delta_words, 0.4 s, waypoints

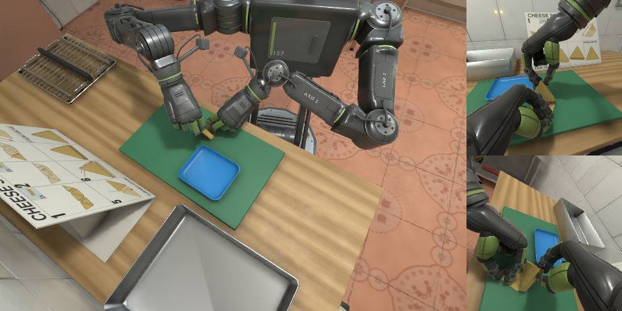R -124 553 373, 0 100 1, 45 1 -90, 7, tips 14 36 124, 24 59 125, 6 57 125, -10 41 62, -21 40 56. L -80 602 426, -58 79 18, 47 15 87, 2, tips 15 -38 123, 24 -55 124, 6 -55 123, -10 -41 61, -22 -40 55. Base. Camera 632, -3 89 45, 100 4 0

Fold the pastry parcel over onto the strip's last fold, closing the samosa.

R right 13 away 16 tipaway 0 close 7t503505499i499496499m500499499r500500499l500500499 L right 2 up 11 near 1 tipaway 0 open 1t500500500i500500501m500499500r500500500l500501501 B500500500
